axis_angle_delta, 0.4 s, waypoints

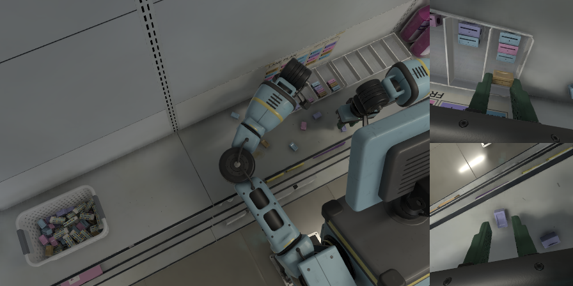R 391 -122 1039, 0 0 -100, 24 97 0, 31. L 576 44 1054, 18 0 -98, -1 100 0, 28. Base. Camera 177 484 2136, 30 -16 -94, -44 -90 1

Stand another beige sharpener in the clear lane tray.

right position: 0.0 0.0 -2.3; rotation: 0.20 0.02 0.98 0.2
left position: -0.2 -0.1 -2.5; rotation: 0.13 0.03 0.99 0.5; gripper: 2.3
base: 0.0 0.0 0.0
